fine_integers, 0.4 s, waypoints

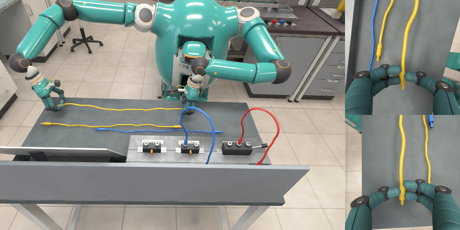R 342 -591 44, 1 36 -93, 100 -1 0, 3, tips 0 -11 128, 12 9 130, -12 9 130. L 339 -40 44, 3 -17 -98, -99 -16 -1, 3, tips 0 11 128, 12 -9 130, -12 -10 131. Base. Camera 1023 -128 704, -70 3 -71, 0 100 5
34183,-59126,4415,-20285,-20128,-3835,349,0,-1136,12822,1151,899,13018,-1151,947,13023,33903,-4016,4369,22974,-19652,2108,334,0,1094,12823,1152,-927,13022,-1151,-971,13051,0,0,0

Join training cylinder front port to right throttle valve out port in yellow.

33861,-55344,7979,-18070,-16992,-7759,0,0,506,11677,1152,-559,12128,-1151,-591,12133,34295,-3092,7967,23317,-16489,5357,0,0,-531,11712,1151,530,12146,-1152,629,12107,-6,-13,0
